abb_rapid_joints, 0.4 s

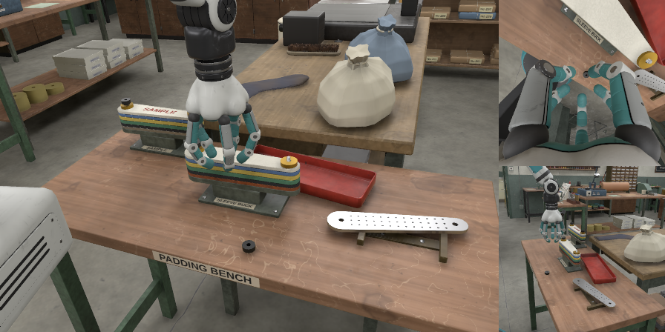R joints 26 25 118 0 37 94, 472 -202 969, 0 0 -100, -50 -86 0, 43, tips 0 -29 146, 28 -9 146, 17 24 147, -17 24 146, -28 -9 146. Torso joints 753. Base. Camera -136 -369 1333, 83 17 -53, 16 -99 -6
MoveAbsJ [26.1,25.4,118.1,-0.3,36.6,94.4], vmax, fine, tool0;
g_MoveTo 42.8;
Set_thumb [0.0,-29.3,146.2];
Set_index [28.1,-8.9,146.3];
Set_middle [17.3,24.1,146.7];
Set_ring [-17.0,23.8,146.0];
Set_little [-27.7,-9.5,146.2];
Set_torso [753.3];
Set_base [0.0,0.0,0.0];

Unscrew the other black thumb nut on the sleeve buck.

MoveAbsJ [17.0,30.5,109.0,0.2,40.4,142.2], vmax, fine, tool0;
g_MoveTo 43.0;
Set_thumb [0.0,-29.4,146.2];
Set_index [28.9,-9.1,146.0];
Set_middle [17.5,24.1,146.0];
Set_ring [-17.1,23.8,146.0];
Set_little [-28.1,-9.7,146.3];
Set_base [-0.2,0.1,0.0];
